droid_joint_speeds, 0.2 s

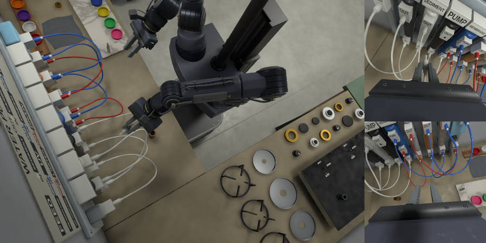R joints -45 -1 -5 110 -45 54 60, 432 -97 1187, 65 5 -76, -6 -99 -12, 26. L joints -24 13 -7 95 -39 42 51, 564 167 1165, 66 -1 -75, 23 -95 21, 14. Torso joints 522. Base. Camera 661 384 2087, -29 -16 -94, -86 48 18

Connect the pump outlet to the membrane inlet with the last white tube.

[0.10, -0.54, -0.03, 0.30, -0.07, 0.22, -0.13, 0.76, 0.10, 0.39, 0.13, -0.26, 0.14, -0.16, -0.44, 1.00, 0.000, 0.000, 0.000, 0.00]
